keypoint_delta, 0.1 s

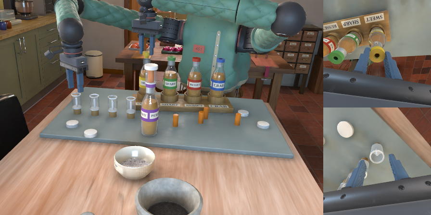R -305 400 1085, 1 100 0, -74 0 67, 51. L -47 284 1214, 0 100 -1, -93 0 38, 31. Base. Camera 1449, 2 40 92, 100 -4 0

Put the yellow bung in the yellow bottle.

R500500500 L501513500508500497490500504
